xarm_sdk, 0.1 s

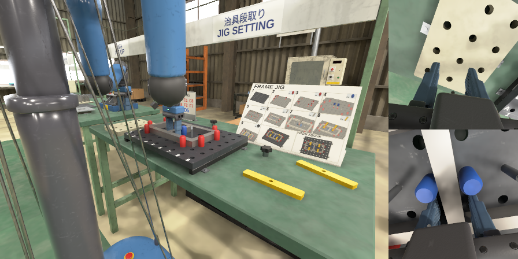R 323 56 57, 0 0 -100, -1 -100 0, 46. L 296 465 124, 0 0 -100, 26 -97 0, 42. Base. Camera -187 -556 306, 69 66 -29, 69 -73 0
right.set_servo_cartesian([322.7, 56.2, 57.0, 180.0, 0.1, -0.5])
right.set_gripper_position(413)
left.set_servo_cartesian([296.5, 464.5, 124.0, 180.0, 0.2, 14.8])
left.set_gripper_position(377)
base.move(0.0, 0.0, 0.0)

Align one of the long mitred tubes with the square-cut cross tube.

right.set_servo_cartesian([322.8, 55.3, 71.8, 180.0, 0.0, -0.5])
left.set_servo_cartesian([296.6, 464.5, 124.1, 180.0, 0.2, 14.8])
base.move(0.0, 0.1, 0.0)
